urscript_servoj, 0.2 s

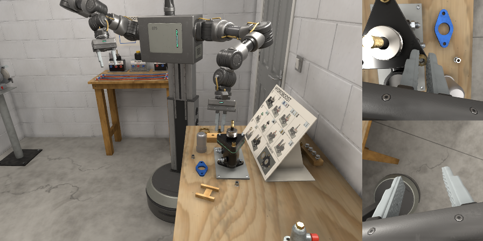R joints 124 34 -110 121 -55 8 -49, 508 -136 385, 28 33 -90, 77 -64 0, 56. L joints 93 56 -111 90 -53 -12 -54, 607 455 164, 38 2 -92, 6 -100 0, 12. Torso joints 896. Base. Camera 1542 676 630, -84 -35 -41, -37 93 -3
servoj([2.1700, 0.5964, -1.9155, 2.1146, -0.9619, 0.1434, -0.8574]) # right
rq_move(126) # right
servoj([1.6262, 0.9770, -1.9442, 1.5734, -0.9260, -0.2074, -0.9472]) # left
rq_move(227) # left
set_torso([0.896])
set_base([0.000, 0.000, 0.0000])

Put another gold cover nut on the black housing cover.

servoj([2.1699, 0.5972, -1.9157, 2.1146, -0.9618, 0.1436, -0.8582]) # right
servoj([1.6133, 0.9751, -1.9455, 1.5684, -0.9132, -0.2118, -0.9515]) # left
rq_move(255) # left
set_base([0.000, 0.000, 0.0005])
